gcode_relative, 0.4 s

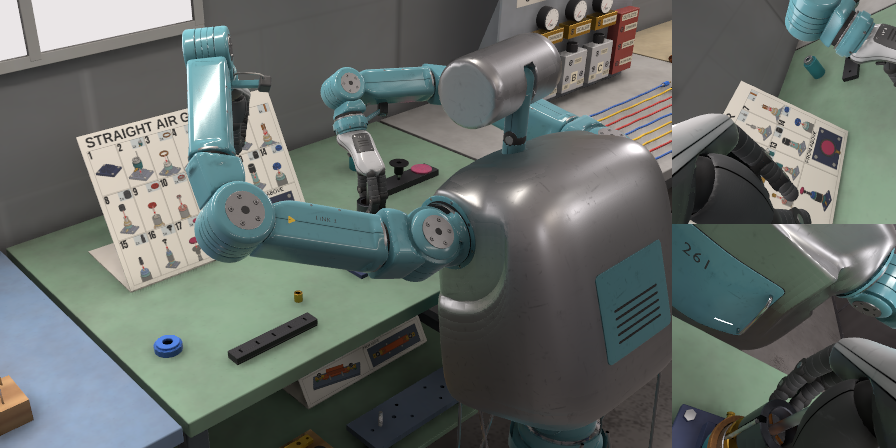R 414 95 126, 1 1 -100, -94 35 0, 37, tips 16 21 124, 24 73 126, 6 74 125. L 490 329 293, 0 0 -100, -71 71 0, 3, tips 15 -34 124, 16 -60 126, 6 -44 74. Base. Camera -641 1066 861, 67 -57 -48, -65 -76 -1

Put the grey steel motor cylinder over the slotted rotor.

T1 G91 G1 X-0.7 Y-0.5 Z-9.5 A0.0 B0.0 C0.0 S21.8
T2 G91 G1 X0.0 Y0.0 Z0.0 A0.0 B0.0 C0.0 S3.2
